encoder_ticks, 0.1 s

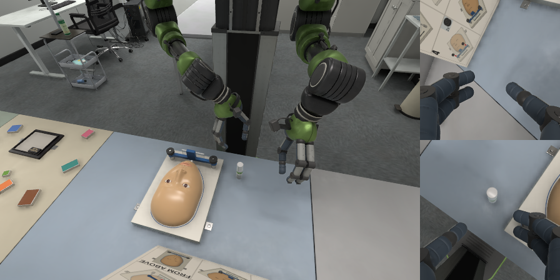R joints -41 -22 108 44 -68 72, 275 43 935, 30 26 -92, 65 -76 -1, 59, tips 0 -39 146, 12 38 147, -12 38 147. L joints 6 -22 118 17 -98 13, 404 209 987, 61 -4 -79, -74 -41 -54, 40, tips 0 29 145, 12 -28 147, -12 -28 146. Torso joints 822. Base. Camera 736 121 1425, -65 -23 -72, -28 96 -5
1578,1793,3276,2545,1272,2864,59,0,-39,146,12,38,147,-12,38,147,2119,1803,3389,2241,928,2200,40,0,29,145,12,-28,147,-12,-28,146,822,0,0,2048

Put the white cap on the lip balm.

1572,1664,3342,2629,1427,2689,60,0,-39,146,12,38,147,-12,38,147,2119,1804,3389,2240,928,2200,41,0,30,145,12,-28,147,-12,-28,146,822,0,0,2048
